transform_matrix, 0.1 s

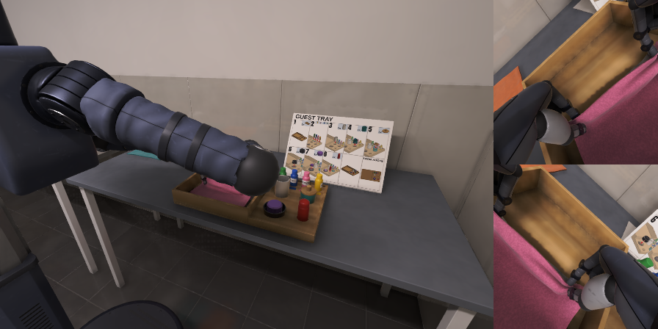R 511 -309 52, -9 9 -99, 96 27 -7, 0, tips 13 39 124, 21 53 125, 6 45 62, -10 43 56, -22 42 51. L 499 -130 51, -9 -8 -99, -99 15 7, 0, tips 15 -36 125, 18 -52 126, 7 -45 63, -10 -43 56, -22 -42 51. Base. Camera -176 -688 534, 79 43 -43, 47 -88 -2
right matrix: -0.265 0.960 -0.093 0.511 0.958 0.273 0.085 -0.309 0.107 -0.067 -0.992 0.052; gripper: 0.000; thumb: 0.013 0.039 0.124; index: 0.021 0.053 0.125; middle: 0.006 0.045 0.062; ring: -0.010 0.043 0.056; little: -0.022 0.042 0.051
left matrix: -0.141 -0.986 -0.088 0.499 -0.985 0.149 -0.084 -0.130 0.096 0.075 -0.993 0.051; gripper: 0.000; thumb: 0.015 -0.036 0.125; index: 0.018 -0.052 0.126; middle: 0.007 -0.045 0.063; ring: -0.010 -0.043 0.056; little: -0.022 -0.042 0.051
base: 0.000 0.000 0.000

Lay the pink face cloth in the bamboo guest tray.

right matrix: -0.264 0.959 -0.100 0.517 0.959 0.273 0.080 -0.308 0.104 -0.075 -0.992 0.045; thumb: 0.017 0.056 0.118; index: 0.019 0.038 0.119; ring: -0.010 0.042 0.056; little: -0.021 0.041 0.051
left matrix: -0.132 -0.987 -0.094 0.505 -0.986 0.141 -0.090 -0.130 0.102 0.081 -0.991 0.045; thumb: 0.017 -0.058 0.117; index: 0.020 -0.030 0.116; middle: 0.007 -0.044 0.063; ring: -0.010 -0.044 0.056; little: -0.021 -0.042 0.051
